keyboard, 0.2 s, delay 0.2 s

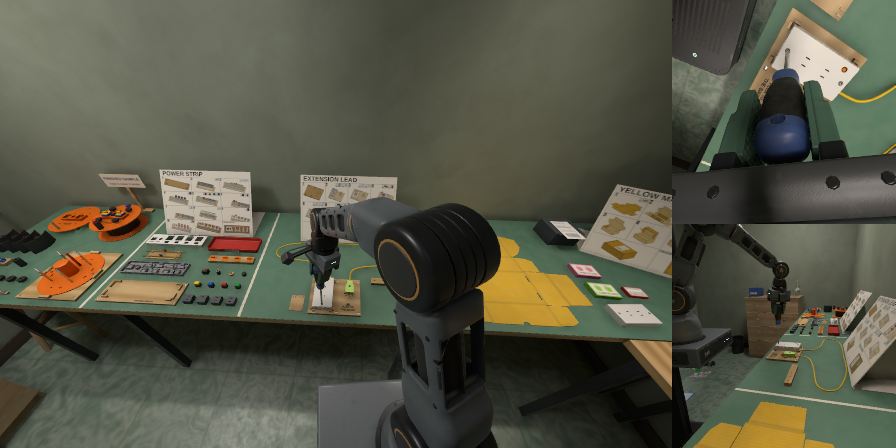R -48 544 403, -14 98 -11, -61 1 79, 31. Base. Camera 745, 0 65 76, 100 0 0

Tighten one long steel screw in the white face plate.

> e1 x9
